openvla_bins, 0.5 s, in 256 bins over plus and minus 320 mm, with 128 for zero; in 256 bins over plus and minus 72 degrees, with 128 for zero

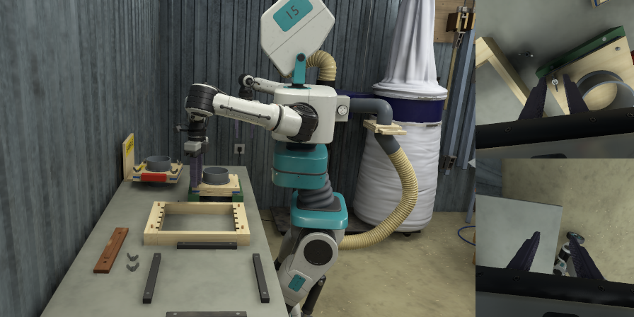R 30 -110 2028, -4 96 27, 100 2 6, 60. L -157 90 1606, -4 96 27, 28 -25 92, 34. Base. Camera 608, 4 -96 -27

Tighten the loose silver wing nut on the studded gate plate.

128 128 128 128 128 128 119 128 128 128 128 136 130 0 128 128 128
